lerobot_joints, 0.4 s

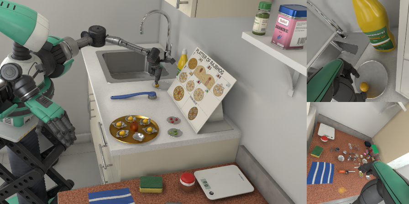R joints 103 91 -57 130 -88 91 -141, 382 -317 249, 0 0 -100, 100 0 0, 96, tips 15 -12 123, 21 106 124, 4 106 125, -13 107 122, -28 104 102. L joints 123 76 -125 87 60 -91 105, 470 587 43, -1 2 -100, 7 -100 -2, 24, tips 15 -19 125, 15 -74 126, 6 -44 74, -9 -40 65, -21 -39 59. Torso joints 247. Base. Camera 847 -973 813, -21 84 -50, 96 28 6
{"right_j1.pos": 102.5, "right_j2.pos": 91.1, "right_j3.pos": -56.8, "right_j4.pos": 129.5, "right_j5.pos": -88.4, "right_j6.pos": 91.1, "right_j7.pos": -141.4, "right_grip.pos": 100, "right_thumb_x.pos": 15.0, "right_thumb_y.pos": -12.1, "right_thumb_z.pos": 123.1, "right_index_x.pos": 21.1, "right_index_y.pos": 105.7, "right_index_z.pos": 124.2, "right_middle_x.pos": 4.0, "right_middle_y.pos": 106.3, "right_middle_z.pos": 125.3, "right_ring_x.pos": -12.5, "right_ring_y.pos": 106.7, "right_ring_z.pos": 121.6, "right_little_x.pos": -28.1, "right_little_y.pos": 104.4, "right_little_z.pos": 102.2, "left_j1.pos": 123.5, "left_j2.pos": 75.6, "left_j3.pos": -125.2, "left_j4.pos": 86.8, "left_j5.pos": 60.1, "left_j6.pos": -91.0, "left_j7.pos": 105.3, "left_grip.pos": 25, "left_thumb_x.pos": 14.8, "left_thumb_y.pos": -19.5, "left_thumb_z.pos": 124.7, "left_index_x.pos": 15.1, "left_index_y.pos": -73.8, "left_index_z.pos": 125.6, "left_middle_x.pos": 5.9, "left_middle_y.pos": -43.5, "left_middle_z.pos": 74.1, "left_ring_x.pos": -9.5, "left_ring_y.pos": -40.2, "left_ring_z.pos": 65.5, "left_little_x.pos": -21.2, "left_little_y.pos": -39.4, "left_little_z.pos": 59.1, "t1.pos": 247.3, "forward.pos": 0.0, "left.pos": 0.0, "turn_left.pos": 0.0}

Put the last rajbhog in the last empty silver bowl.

{"right_j1.pos": 102.5, "right_j2.pos": 91.1, "right_j3.pos": -56.8, "right_j4.pos": 129.5, "right_j5.pos": -88.4, "right_j6.pos": 91.1, "right_j7.pos": -141.4, "right_grip.pos": 100, "right_thumb_x.pos": 14.9, "right_thumb_y.pos": -12.0, "right_thumb_z.pos": 123.1, "right_index_x.pos": 21.1, "right_index_y.pos": 105.6, "right_index_z.pos": 124.3, "right_middle_x.pos": 3.9, "right_middle_y.pos": 106.3, "right_middle_z.pos": 125.3, "right_ring_x.pos": -12.6, "right_ring_y.pos": 106.7, "right_ring_z.pos": 121.6, "right_little_x.pos": -28.2, "right_little_y.pos": 104.3, "right_little_z.pos": 102.2, "left_j1.pos": 121.6, "left_j2.pos": 75.4, "left_j3.pos": -125.4, "left_j4.pos": 87.1, "left_j5.pos": 59.9, "left_j6.pos": -89.5, "left_j7.pos": 107.0, "left_grip.pos": 15, "left_thumb_x.pos": 14.8, "left_thumb_y.pos": -25.5, "left_thumb_z.pos": 124.7, "left_index_x.pos": 15.0, "left_index_y.pos": -67.8, "left_index_z.pos": 125.6, "left_middle_x.pos": 5.8, "left_middle_y.pos": -43.6, "left_middle_z.pos": 73.6, "left_ring_x.pos": -9.5, "left_ring_y.pos": -40.2, "left_ring_z.pos": 65.5, "left_little_x.pos": -20.9, "left_little_y.pos": -39.4, "left_little_z.pos": 58.6, "t1.pos": 247.3, "forward.pos": 0.0, "left.pos": 0.0, "turn_left.pos": 0.0}
